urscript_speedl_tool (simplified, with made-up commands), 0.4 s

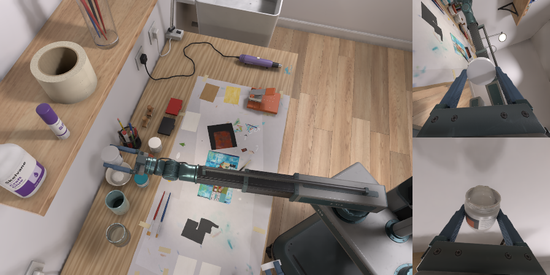R -353 1041 491, -95 -27 13, -13 -3 -99, 66. L 229 1104 111, -26 0 97, 25 -97 6, 66. Camera 1252, 1 88 48, 100 -1 0

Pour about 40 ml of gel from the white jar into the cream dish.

right: speedl(in_tool([-0.002, 0.000, 0.002, 0.00, 0.00, 0.31]), a=5)
right: rq_move(76)
left: speedl(in_tool([0.000, 0.000, 0.000, 0.00, 0.00, 0.00]), a=5)
left: rq_move(78)
